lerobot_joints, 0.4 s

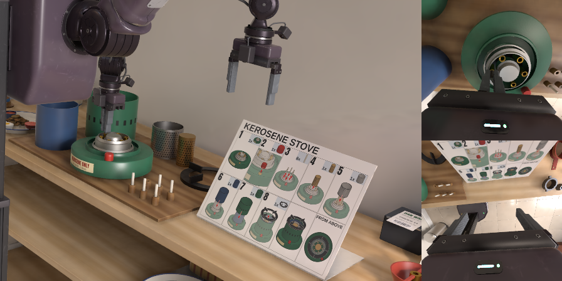R joints -3 134 9 118 -70 40 130, 390 -364 399, 0 0 -100, 0 -100 0, 110. L joints 99 47 -124 99 -62 3 -39, 466 256 126, -2 0 -100, 1 -100 0, 7. Torso joints 821. Base. Camera -718 -1236 703, 72 63 -29, 68 -72 12
{"right_j1.pos": -2.7, "right_j2.pos": 133.7, "right_j3.pos": 9.1, "right_j4.pos": 118.0, "right_j5.pos": -69.8, "right_j6.pos": 39.9, "right_j7.pos": 130.2, "right_grip.pos": 100, "left_j1.pos": 99.4, "left_j2.pos": 47.2, "left_j3.pos": -124.4, "left_j4.pos": 99.3, "left_j5.pos": -62.3, "left_j6.pos": 2.6, "left_j7.pos": -39.0, "left_grip.pos": 6, "t1.pos": 820.7, "forward.pos": 0.0, "left.pos": 0.0, "turn_left.pos": 0.0}

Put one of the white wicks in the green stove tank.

{"right_j1.pos": -2.8, "right_j2.pos": 133.6, "right_j3.pos": 9.1, "right_j4.pos": 118.0, "right_j5.pos": -69.7, "right_j6.pos": 39.8, "right_j7.pos": 130.2, "right_grip.pos": 100, "left_j1.pos": 99.1, "left_j2.pos": 47.2, "left_j3.pos": -124.2, "left_j4.pos": 99.2, "left_j5.pos": -62.3, "left_j6.pos": 2.4, "left_j7.pos": -39.1, "left_grip.pos": 20, "t1.pos": 821.1, "forward.pos": -0.1, "left.pos": 0.1, "turn_left.pos": 0.0}
